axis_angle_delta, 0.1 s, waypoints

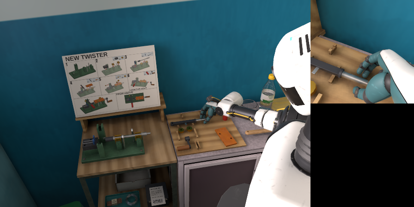R 427 -639 27, 32 27 -91, 64 -77 -1, 27, tips 15 26 125, 24 68 125, 6 68 125, -10 40 66, -21 39 59. Base. Camera 39 358 911, 46 -66 -59, -85 -53 -7

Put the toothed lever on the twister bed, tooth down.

position: 0.0 0.0 0.0; rotation: -0.11 -0.99 -0.05 0.6; gripper: 2.0; thumb: 0.0 0.6 0.0; index: 0.0 -0.5 0.0; middle: 0.0 -0.5 0.0; ring: 0.0 0.0 0.0; little: 0.0 0.0 0.0
base: 0.1 0.0 0.0
